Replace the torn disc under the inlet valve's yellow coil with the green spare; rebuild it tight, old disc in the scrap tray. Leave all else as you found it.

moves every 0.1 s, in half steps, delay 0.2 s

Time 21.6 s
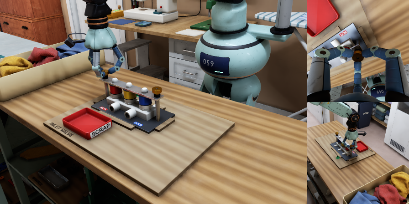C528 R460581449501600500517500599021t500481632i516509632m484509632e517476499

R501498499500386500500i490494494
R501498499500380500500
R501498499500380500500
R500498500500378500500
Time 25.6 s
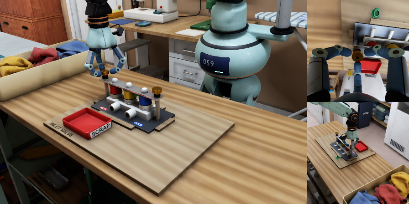C528 R459580449499600500525500403032t500476632i521512633m479512632e518476499

R500500500500622500500
R500500500500620500500
R500500500500620500500
R500500500500620500500
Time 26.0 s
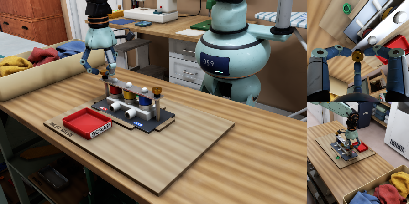C528 R459580449499600500439500421032t500476632i521512633m479512632e518476499

R500500500500622500500
R500500500500620500500
R500500500499622501500
R500500500499620501500
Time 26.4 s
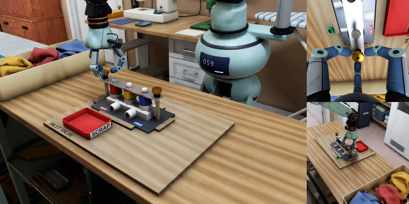C528 R460580449500600501400500499032t500476632i521512633m479512632e517476498

R500500500500620500500
R500500500500618500500
R500500500500620500500
R500500500500620500500
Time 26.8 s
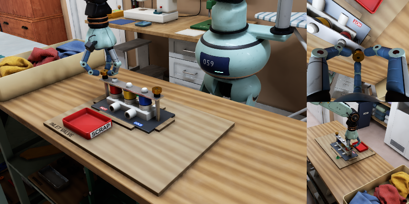C528 R460580449500600501436500577032t500476632i521512633m479512632e517476498

R500500500500612500500t500505500i495498500m504498500
R500500500500568500500
R500500500500524500500t500505500m504498500
Rt500503501i496497500m504498500
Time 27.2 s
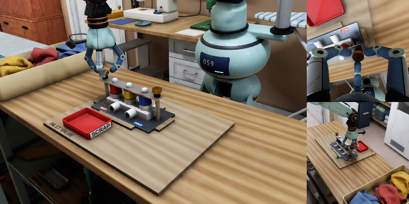C528 R460580449501600500514500599029t500478632i520511633m480511633e517476499

Rt500498500i500500499m504498500
Rt500499500i499499499m501500500
R500500500t500502498i495497497m504498497
R500500500500492500500t500504498i493496496m506497496
R500500500500450500500t500503498i494497497m505498497
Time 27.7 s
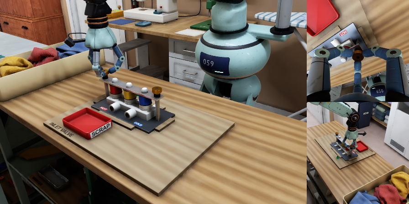C528 R460580449501600500518500598023t500480632i517510633m483509633e517476499

R500498500500406500500i494497497m505497497
R500498500500384500500t500504498i493496496m507497496
R501498499500382500500i492495495m508497495
R501498499500380500500t500505497i492494494m509497494
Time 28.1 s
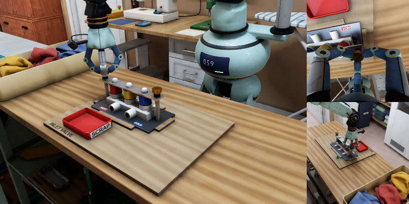C528 R459580449501600501461500592021t500481632i516510632m483508632e517476499

R501498499500380500500t500505497i490493493m510496494
R501498499500380500500t500506497
R501498499500380500500m510495494
R501498499500378500500t500505497
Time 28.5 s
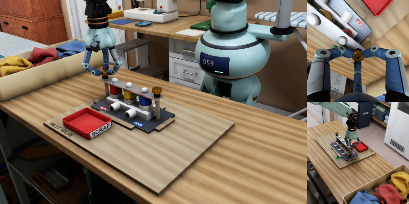C528 R459580449500600501408500538021t500482631i516510632m484509632e518476499

R501498499500378500500i490492493
R501498499500380500500
R501498499501380499500
R503498500501382499500
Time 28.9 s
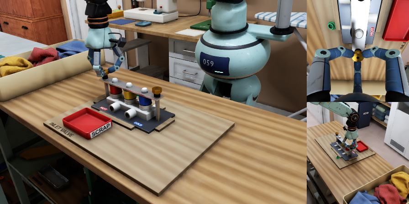C528 R459580449499600500419499441021t500482632i515510632m483508632e518476499

R503498500500380500500
R501498501500380500500
R501498501500378500500
R501498501500380500500
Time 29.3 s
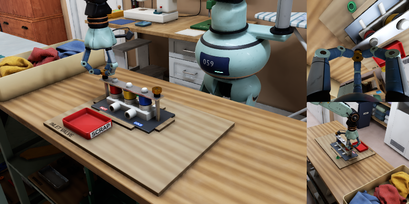C528 R459580449500600500495500400021t500481632i515510632m483508632e518476499

R501498501500380500500
R501498501500382500500
R501498501500380500500i491492493m511497494
R500498500500378500500
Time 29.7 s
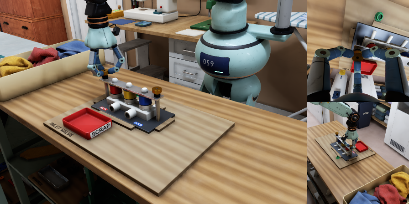C528 R459580449500600500567500425021t500481632i515510632m483508632e518476499

R500498500499380501500
R500498500499380501500
R500498500500388500500t500505498i492494495m508497496
R500498500500430500500t500502499i497498498m503499499
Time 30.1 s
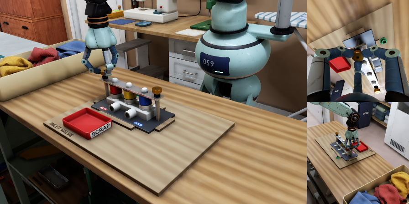C528 R460580449500600499599500517021t500481632i516509632m484509632e518476499

R500498500500474500500t500499500i501501500m499500500
Rt500497500i503502500m497502500
Rt500495500i504502500m496502500
R500500500500500500500m497502499
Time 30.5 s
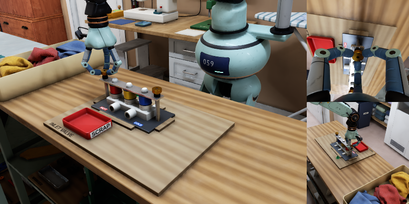C528 R460580449500600500588500547024t500480632i518510633m483509633e518476499

Rt500498500
R500500500500508500500m498501500
R500500500500548500500i501501500
R500500500500590500500
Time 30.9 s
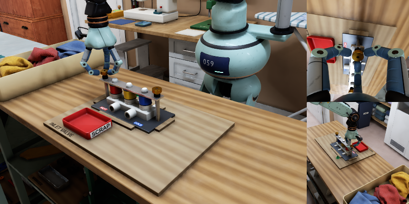C528 R460580449500600500588500547031t500476632i520512633m480511632e518476499

R500500500500608500500t500499501
R500500500500614500500
R500500500500614500500
R500500500500614500500
